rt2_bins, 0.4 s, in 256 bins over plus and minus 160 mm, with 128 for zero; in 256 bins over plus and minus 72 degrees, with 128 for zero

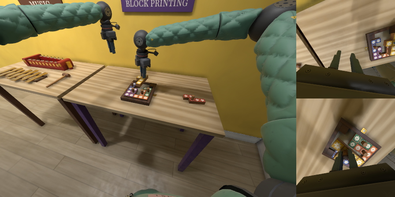R 746 -47 121, 0 -1 -100, -92 -40 0, 17. L 916 154 232, 0 0 -100, -81 -58 0, 30. Camera 148 -10 442, 75 -9 -66, -12 -99 0

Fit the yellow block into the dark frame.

0 117 142 108 128 128 139 255 128 129 128 128 128 128 186
